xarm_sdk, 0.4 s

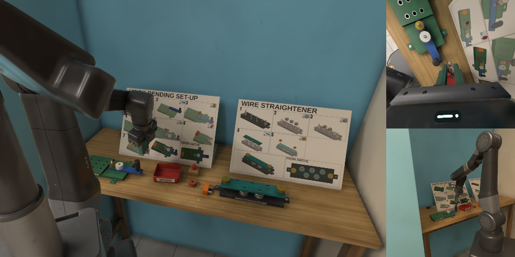R 383 -239 112, 25 -1 -97, 58 -80 16, 15. Base. Camera -418 -97 659, 80 -35 -50, -39 -92 1
arm.set_servo_cartesian([382.6, -239.0, 111.5, 170.5, -11.2, 37.6])
arm.set_gripper_position(114)
base.move(0.0, 0.0, 0.0)

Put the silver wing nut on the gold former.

arm.set_servo_cartesian([419.8, -158.5, 103.0, 179.4, -27.0, 56.4])
arm.set_gripper_position(0)
base.move(0.2, 0.2, 0.0)
